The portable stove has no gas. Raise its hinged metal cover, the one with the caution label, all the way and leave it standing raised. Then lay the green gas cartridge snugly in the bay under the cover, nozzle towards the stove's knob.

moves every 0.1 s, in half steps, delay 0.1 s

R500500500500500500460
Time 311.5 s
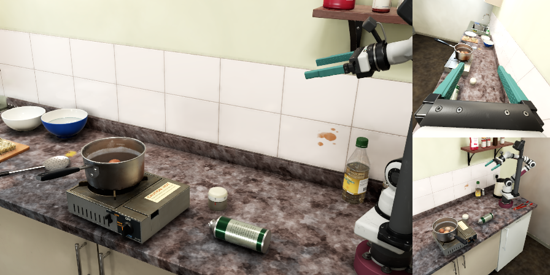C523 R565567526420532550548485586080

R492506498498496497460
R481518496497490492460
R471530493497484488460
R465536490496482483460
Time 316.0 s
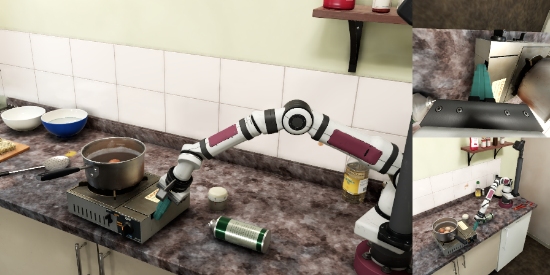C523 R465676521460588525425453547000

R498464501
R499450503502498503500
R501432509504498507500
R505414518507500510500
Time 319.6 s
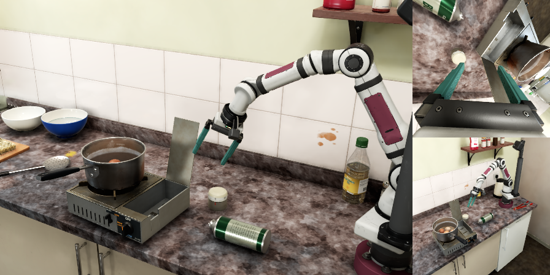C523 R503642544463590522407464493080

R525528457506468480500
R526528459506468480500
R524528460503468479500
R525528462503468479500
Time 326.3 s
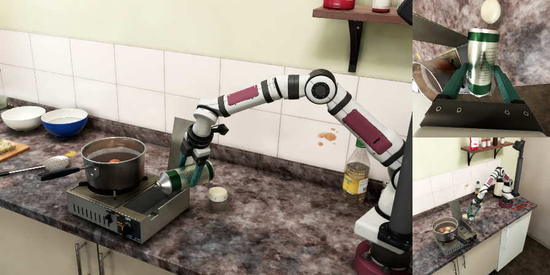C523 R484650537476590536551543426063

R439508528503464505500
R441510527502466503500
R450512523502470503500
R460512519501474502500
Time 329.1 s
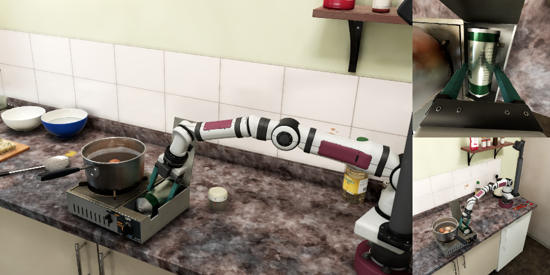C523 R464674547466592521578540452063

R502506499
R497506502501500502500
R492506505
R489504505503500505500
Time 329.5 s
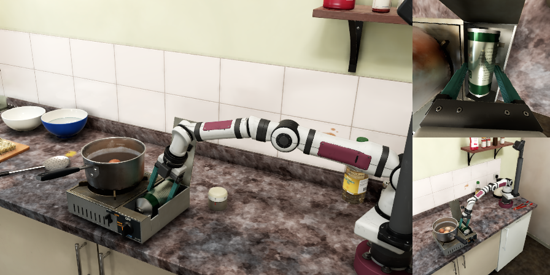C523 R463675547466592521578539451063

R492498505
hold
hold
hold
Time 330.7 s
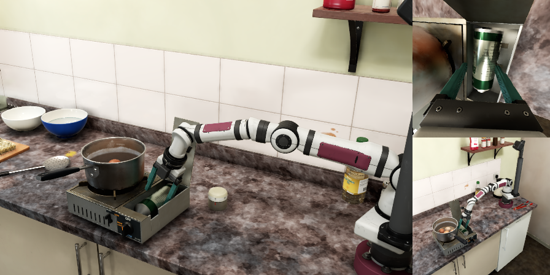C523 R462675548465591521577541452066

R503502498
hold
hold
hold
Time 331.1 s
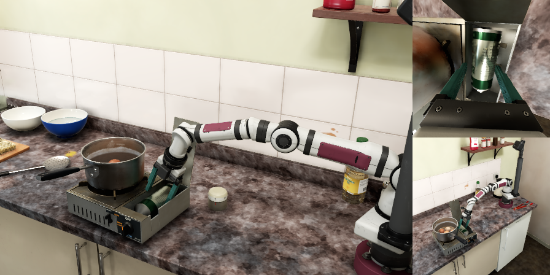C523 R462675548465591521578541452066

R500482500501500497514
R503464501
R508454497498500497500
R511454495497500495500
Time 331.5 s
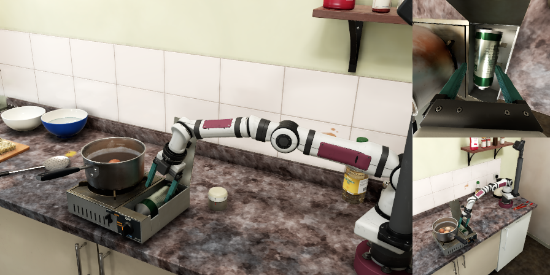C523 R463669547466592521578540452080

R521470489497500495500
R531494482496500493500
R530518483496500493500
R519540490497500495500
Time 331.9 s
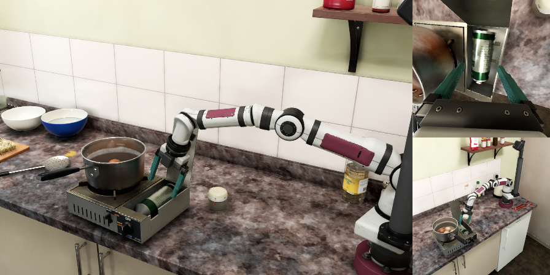C523 R468667545470594518580535451080

R508548495498500497500
R502546499
R500532500
R503520498
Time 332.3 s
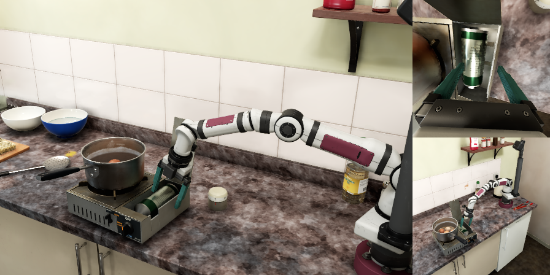C523 R469676544472594518580533451080

R510508493
R518504488
R523504485500500500500
R523504485
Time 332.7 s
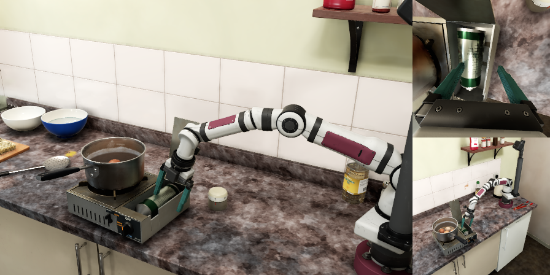C523 R471677543471594518580534451080

R518504488
R514504493
hold
hold
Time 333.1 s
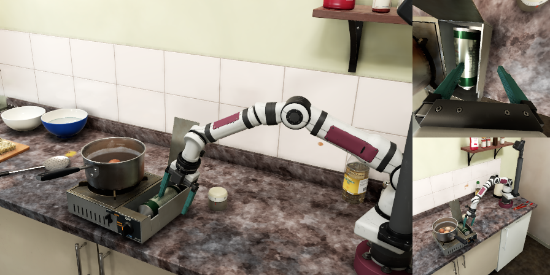C523 R475677540471594518580535451080

hold
R500484500500500500500
R502466499499500503500
R508442495501500504500
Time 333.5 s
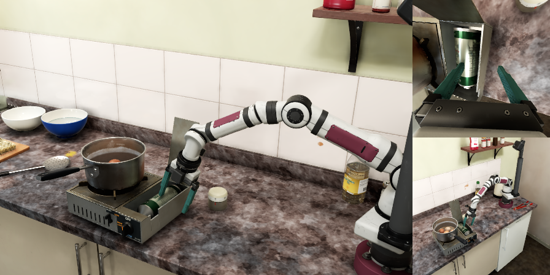C523 R475674540470594518580535451080

R519426490502500506500
R536418481502500506500
R550420474502500506500
R558434472501500504500
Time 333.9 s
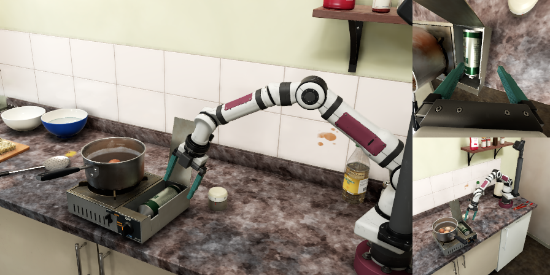C523 R482658537465592519578540451080

R558450472501500504500
R546466475499500503500
R531480482
R516492492
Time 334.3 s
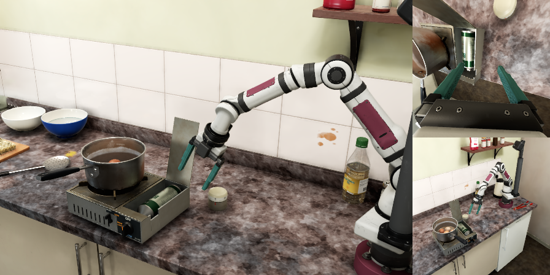C523 R491650532462591519576542451080

R505498497500498500500
hold
hold
hold
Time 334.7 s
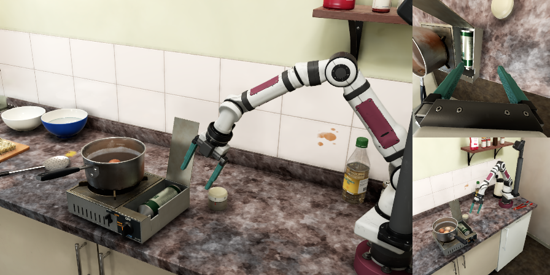C523 R492650532462590519577543452080

hold
hold
hold
hold
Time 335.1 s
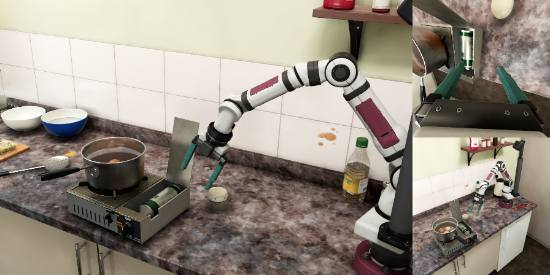C523 R492650532462591519577542452080

hold
hold
hold
hold
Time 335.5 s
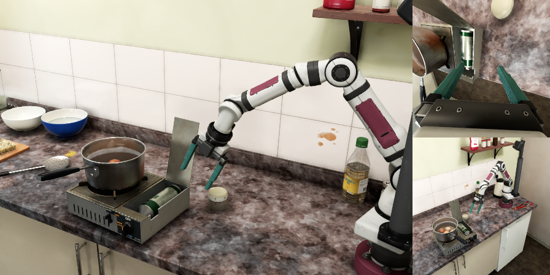C523 R492650532462591519577542452080

done
